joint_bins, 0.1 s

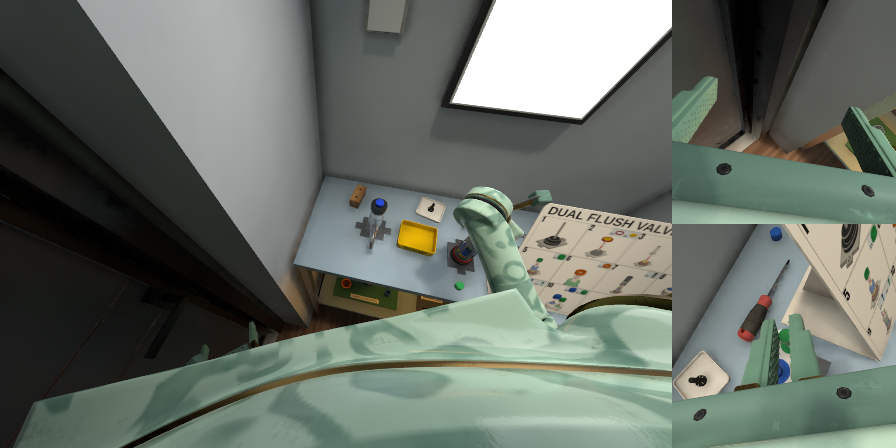R joints -10 20 7 127 20 -133 -61, 297 -484 200, 12 -75 -65, -99 -15 -1, 11. L joints -43 19 -23 113 -52 -48 -83, 211 242 24, 76 20 -61, 25 -97 0, 110. Torso joints 497. Base. Camera 92 -15 671, 53 -11 -84, -21 -98 0

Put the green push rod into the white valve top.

126 129 126 125 127 132 130 18 128 128 128 128 128 128 128 255 128 128 128 128
